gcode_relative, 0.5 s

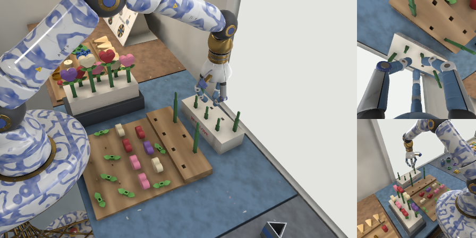R 618 -71 181, -1 -1 -100, 6 100 -1, 24, tips 0 -20 146, 18 10 146, -18 10 146. Base. Camera 131 -592 792, 40 58 -71, 84 -54 4

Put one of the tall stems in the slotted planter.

G91 G1 X-65.4 Y77.0 Z14.6 A0.2 B-0.8 C-2.7 S24.4
